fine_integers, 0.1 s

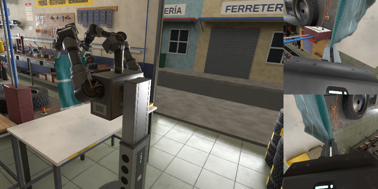R 643 -198 592, 49 1 -87, 87 0 49, 7. L 642 61 593, 49 0 -87, -87 0 -49, 7. Base. Camera -705 917 757, 50 -82 -29, -84 -54 7
64258,-19799,59218,19305,19376,5178,715,64235,6139,59266,-19339,19349,-5127,695,0,0,0

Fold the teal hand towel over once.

66615,-18678,57863,19203,19160,5291,751,66739,7536,57890,-19202,19222,-5270,769,5,0,4
